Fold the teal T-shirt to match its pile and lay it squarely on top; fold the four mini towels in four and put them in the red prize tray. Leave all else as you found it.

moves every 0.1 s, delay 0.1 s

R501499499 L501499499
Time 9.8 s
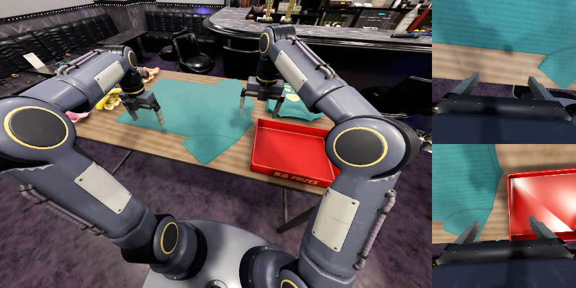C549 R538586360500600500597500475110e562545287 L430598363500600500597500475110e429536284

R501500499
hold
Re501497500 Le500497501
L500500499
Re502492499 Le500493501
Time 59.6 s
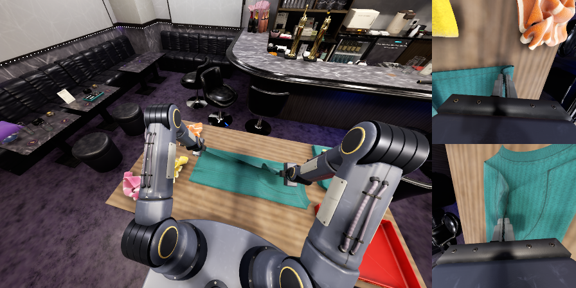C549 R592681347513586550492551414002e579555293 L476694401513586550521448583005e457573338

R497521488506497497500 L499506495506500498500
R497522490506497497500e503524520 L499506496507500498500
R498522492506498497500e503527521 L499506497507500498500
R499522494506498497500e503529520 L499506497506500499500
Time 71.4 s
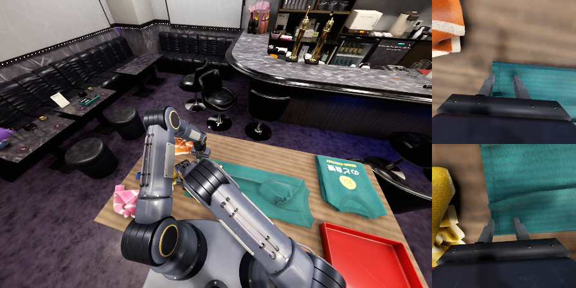C549 R463701333500600500597500475041e493584289 L476701381500600500597500475041e455578340

R501503500 L500503499
R501503499 L501503499
R500503499 L501503499
L501503499
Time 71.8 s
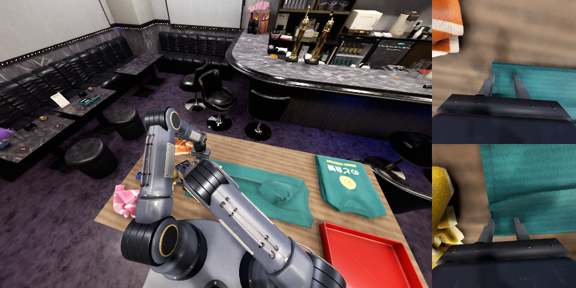C549 R463702334500600500597500475041e493585290 L476702382500600500597500475041e455579341

R501502499 L500503498
R501503499500500500492 L500502498500501500492
hold
L501502499500500500500
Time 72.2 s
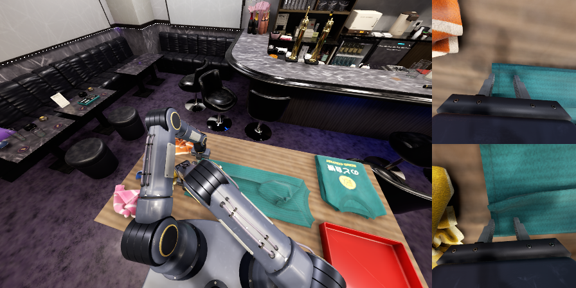C549 R463703334500600500597500475041e493586290 L476703382500600500597500475041e455580341

hold
R501502499500500500504
hold
R502503498500500500496 L501502498500500500496
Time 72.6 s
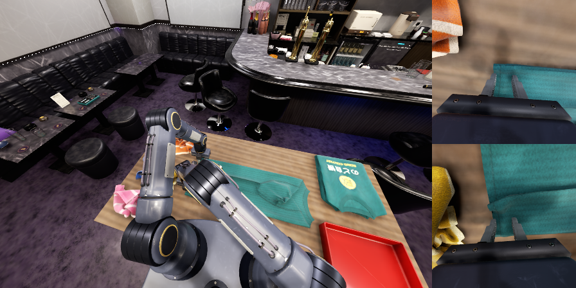C549 R463702334500600500597500475034e493586290 L476703382500600500597500475034e456580341

R503503498 L502502498
R504503498500500499490 L503502497500500500493
R505503497 L503502497
R505502497500500500490 L503502497500500500495
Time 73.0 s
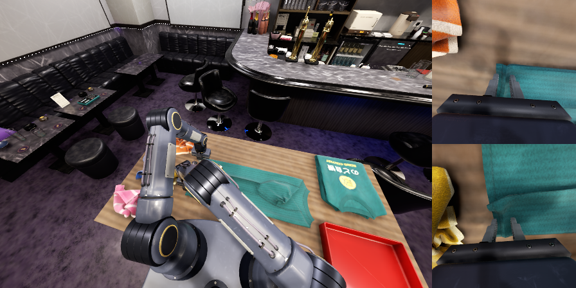C549 R463702334500600501597500475025e493585290 L476702382500600500597500475024e456580341

R505503497499500500500 L504502497
R505503497499500500493 L504502497500500500494
R505503497 L505502497
R505503497500500499495 L504502497500500499495
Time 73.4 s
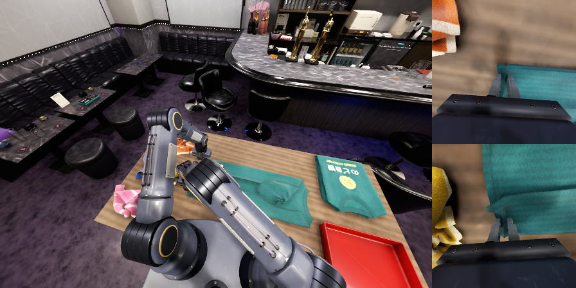C549 R464702334499600500597501475014e494585291 L477702382499600500597501475014e457580341

R505503497 L504502497
R505503497500500499495 L504502497500500500495
R505503498499500500495 L505502497499500500495
R505503498
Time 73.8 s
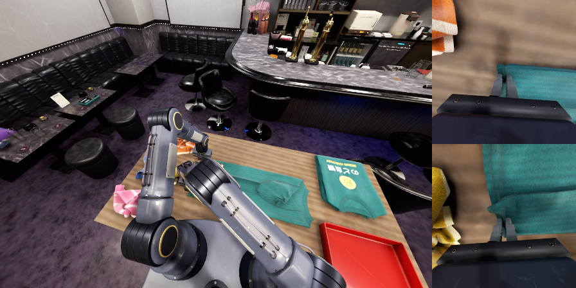C549 R465702333500600501597500476008e494584290 L479702381499600500597501475008e458580341

R505503497 L504502498
R505503497
R506503497 L505502497
hold
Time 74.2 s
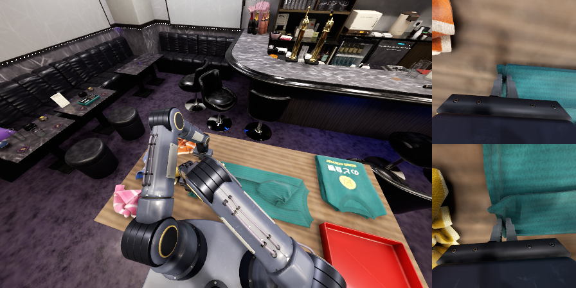C549 R466702333499600500597501476008e494583291 L479702381499600500597500475008e458580341

R504503497
L502503498
hold
L502502498
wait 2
R505499497 L504498497
R507494496 L506492496
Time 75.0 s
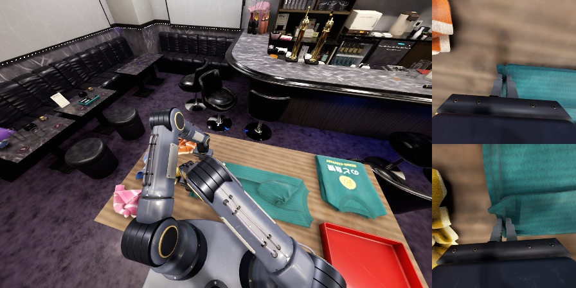C549 R467702333499600500597501476008e495583291 L480702381499600500597500475008e459580341

R510486496500501499500 L510485496501501499500
R511480495 L512479496
R513476495 L513476495
R514477496 L513476496
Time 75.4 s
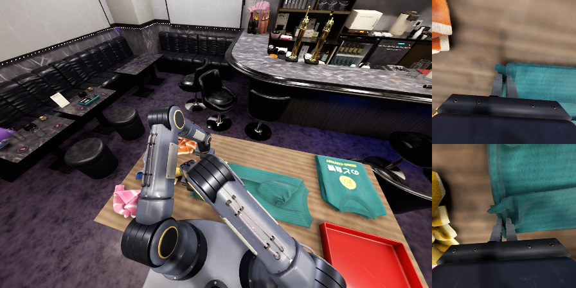C549 R470698332500600500597500475008e496578289 L483698379500600500597500475008e460575339

R514477496 L514477496
R514478495 L514478495
R514478495 L515478495
R515479495 L514478495
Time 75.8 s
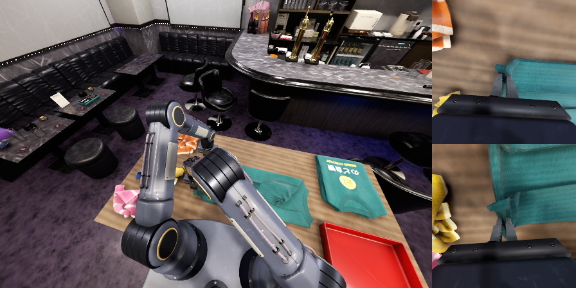C549 R475688330500600500597500475008e501569287 L488688378500600500597500475008e461569335

R515479496 L515479495
R516479495 L515479495
R516480495 L516479495
R516480495 L516479495
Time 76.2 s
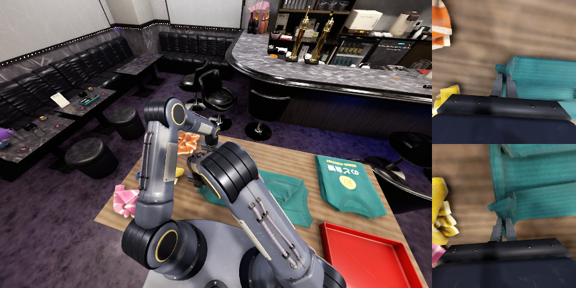C549 R481680329500600500597500475008e506561284 L494680376500600500597500475008e463564331

R516480495 L517480495
R517480495 L517480495
R517480495 L517481495
R516481495 L517481494
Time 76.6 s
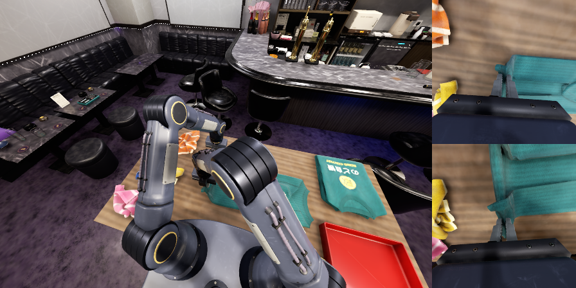C549 R488672327500600500597500475008e511554281 L500672375500600500597500475008e465560328

R514485495 L514485495
R511489496 L511488496
R506494497 L506494497
hold
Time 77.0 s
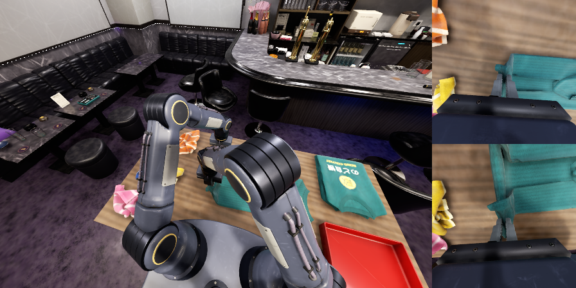C549 R493666326500600500597500475008e516549278 L506666373500600501597500475008e467557326

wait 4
L500500499
hold
hold
hold
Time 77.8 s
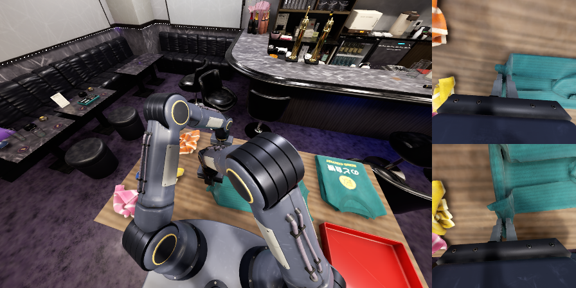C549 R494665325501600500597499475008e517548278 L506665373500600500597500475008e468557325

L500499499
hold
B500495500
B500484500
R502499499500500500500 B500471500
L504499498500500500500 B500459499
B500449499
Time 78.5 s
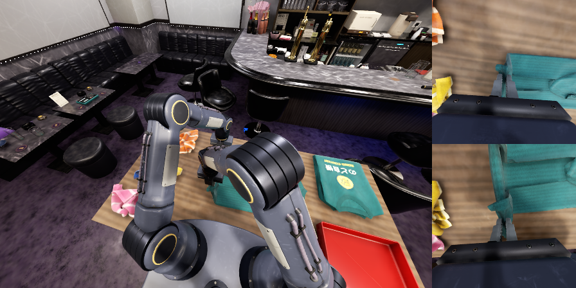C549 R495665325501600500597499475008e518548277 L507665373501600500597499475008e469557325

L501499499 B500442499
B500435499
B500432499
B500430499
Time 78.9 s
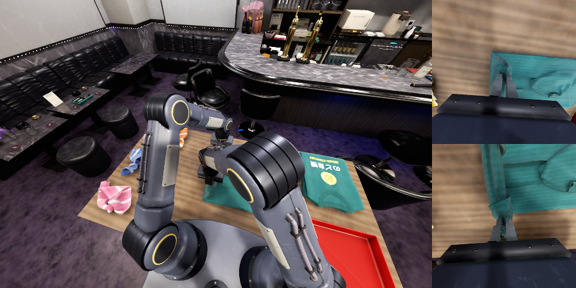C549 R494665325501600500597499475008e517548278 L507665373501600500597499475008e468557325

B500433499
B500437499
B500442499
B500453499
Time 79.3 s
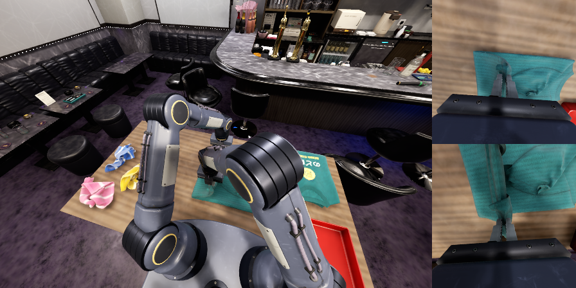C549 R494665325501600500597499475008e517548278 L506665373501600500597499475008e467557325

B500463500
B500475500
B500487500
hold
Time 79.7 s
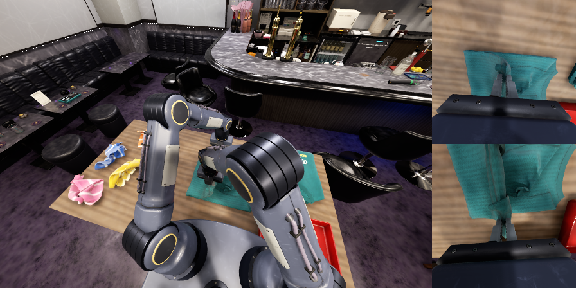C549 R493665326500600500597500475008e516548278 L506665373500600500597500475008e467557326

hold
hold
hold
hold
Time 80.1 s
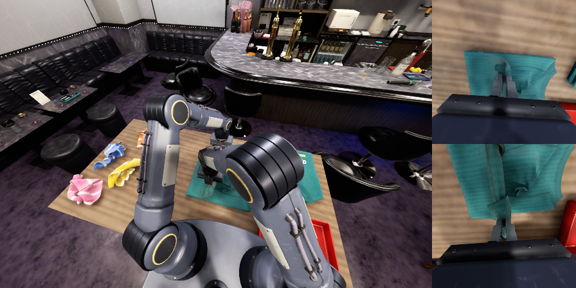C549 R494665325501600500597499475008e517548278 L506665373501600500597499475008e468557325

hold
hold
hold
R504502498501500502500 L504502498500500501500
R509505496501500503500 L508505496501500503500
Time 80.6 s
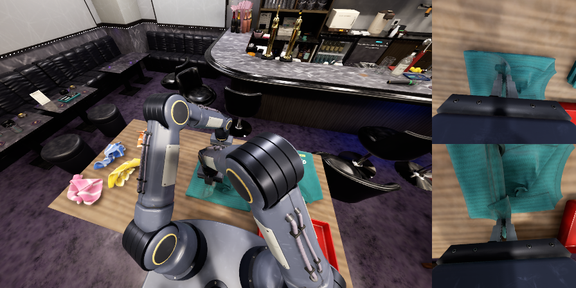C549 R494665325501600500597499475008e517548278 L506665373501600500597499475008e467557325

R514509495501500505500 L514509495502500505500
R517512493502500507500 L517511494502500507500
R519513493502500508500 L518513494502500508500
R520513493502500507500 L519514493502500508500
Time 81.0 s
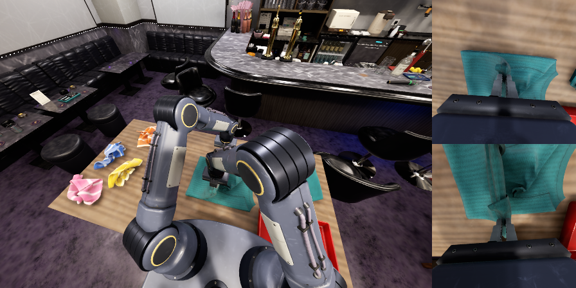C549 R499669324494600502597506475008e522547281 L511669372494600502597506475008e475559326

R519513494502499507500 L518513493502499507500
R518513493502499507500 L518513493502499507500
R518514493502500508500 L518514494502500507500
R518514494502500508500 L518514494502500507500
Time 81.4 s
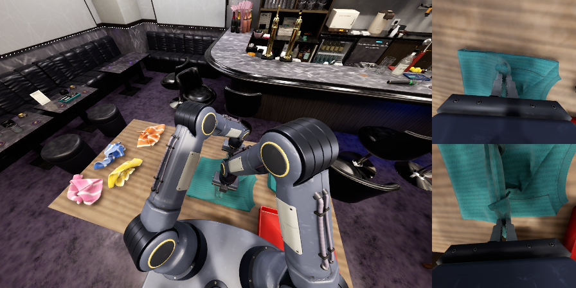C549 R506675322484599504596516476008e534547287 L518674370484599504596517476008e487564325

R519514494502500507500 L518514494502500507500
R519514494501500507500 L518514494502500507500
R518515493501500507500 L517515493502500507500
R518515494502500507500 L517514494502500507500
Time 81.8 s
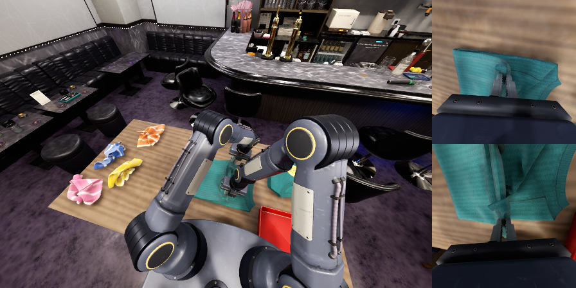C549 R514680319474596507593527476008e549551295 L526681367474596507593527477008e498572323

R517514494502500507500 L518514494502500507500
R518514494502500507500 L518514494502500507500
R518515494502500507500 L517515494502500507500
R516515494502500506500 L516514494502500506500
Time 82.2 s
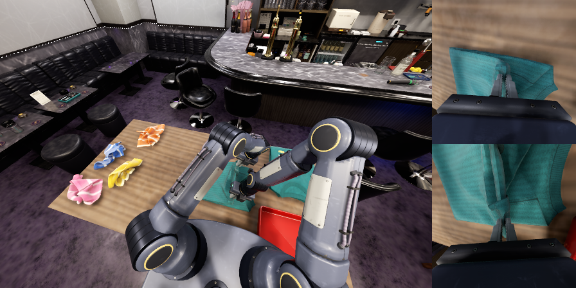C549 R521687317465593509590536477007e569559301 L533687365464593509590537477008e509581321

R513512495501500505500 L513512495501500505500
R509508497501500504500 L509508496501500503500
R504504498 L504504498
hold
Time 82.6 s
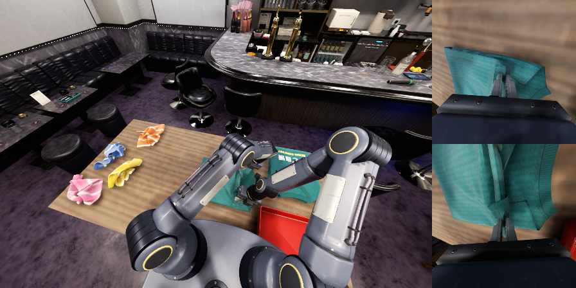C549 R526692316458590511587544478007e584568303 L538692364458590511587543478008e515590318

L499500500500500500500
hold
L499499499
hold
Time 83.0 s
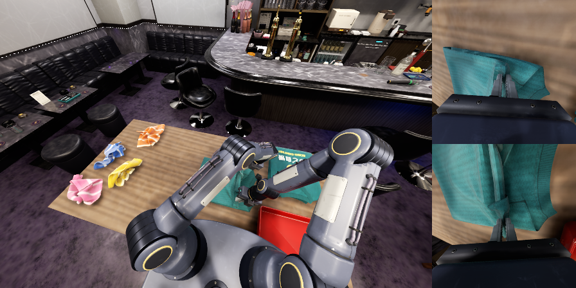C549 R527692315457590511587544478007e586569303 L539693364458590511587544478008e516591318

hold
hold
R499500500 L498498500
hold
hold
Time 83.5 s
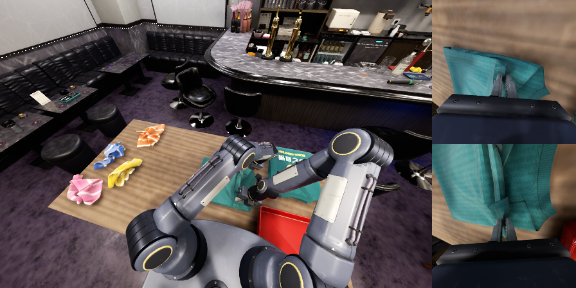C549 R527692316457590511587544478007e585569303 L539692363458590511587544478008e516591318

hold
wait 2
R505504497 L506506497500500501500
R512509495500499500500 L513511496
R516511494 L516512495
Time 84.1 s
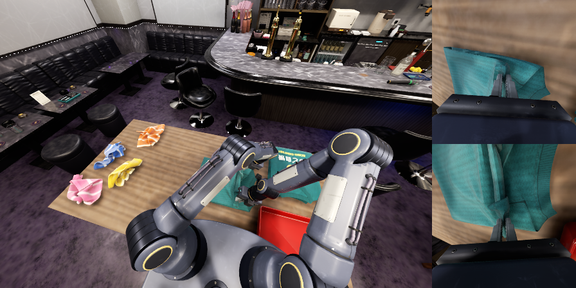C549 R528693315457590511587544478007e586570303 L540693363457590511587544478008e516592318

R515509495 L515509496
R511506496 L511506496
R508503497 L508503496
hold
